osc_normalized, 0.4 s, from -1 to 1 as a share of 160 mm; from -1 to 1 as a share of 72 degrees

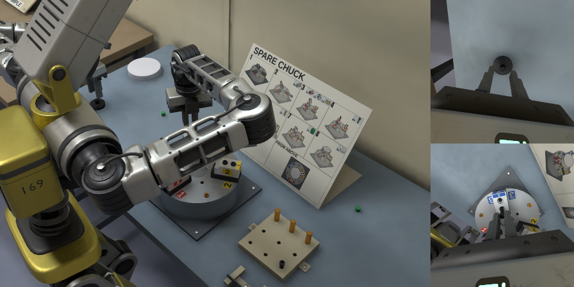R 364 8 175, 0 0 -100, 94 -34 0, 10. L 272 455 58, 0 0 -100, 16 -99 0, 34. Base. Camera -145 -853 1032, 41 61 -68, 82 -57 -1

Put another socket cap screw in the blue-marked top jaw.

[0.001, -0.007, -0.052, 0.000, 0.000, 0.000, 1.00, 0.000, 0.000, 0.000, 0.000, 0.000, 0.000, 0.38, 0.000, 0.000, 0.000]
